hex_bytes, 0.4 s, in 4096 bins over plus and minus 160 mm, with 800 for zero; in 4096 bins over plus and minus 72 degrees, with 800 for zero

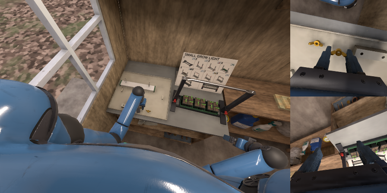R 517 672 101, 18 91 38, -90 -1 43, 94. L -42 794 374, 0 100 0, -98 0 22, 41. Base. Camera 852, 0 86 51, 100 0 0

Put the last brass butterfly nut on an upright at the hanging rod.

7AF86A80C7FA8207F36CF8108737AB800800800AC0800800800
